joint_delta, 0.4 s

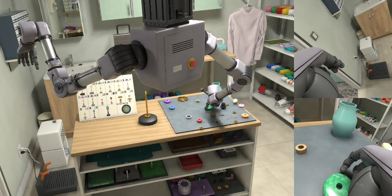R joints -39 40 85 -17 -35 132, 245 -600 26, 36 9 -93, 14 -99 -4, 44, tips 15 6 122, 24 86 122, 5 43 74, -11 40 66, -27 38 60. L joints 57 26 95 27 -114 3, 593 425 535, 0 0 -100, -100 0 0, 96, tips 15 12 123, 26 -105 124, 5 -106 125, -16 -106 122, -40 -102 103. Torso joints 801. Base. Camera -851 791 901, 73 -55 -41, -63 -77 -8

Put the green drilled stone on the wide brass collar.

R524478467485516488491t500505494i500492488m500500499r500500499l500500499 B500500500
